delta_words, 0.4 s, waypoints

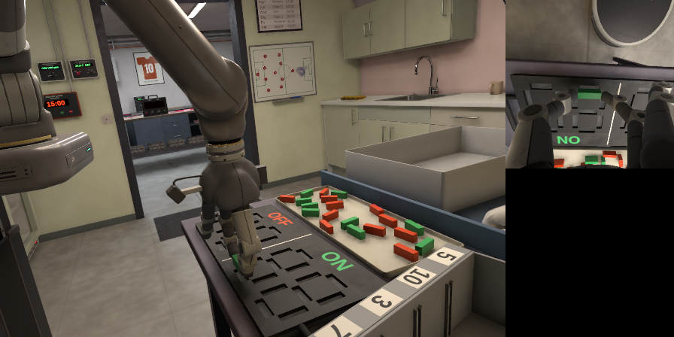R -56 283 519, -1 100 3, -38 -3 92, 40, tips 0 -33 176, 30 112 168, 0 30 178, -30 112 168. Camera 337, -3 24 97, 99 11 0

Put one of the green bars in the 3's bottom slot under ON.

R down 14 away 1 tipaway 0 close 15t500502499i500503498m500498500r500503498
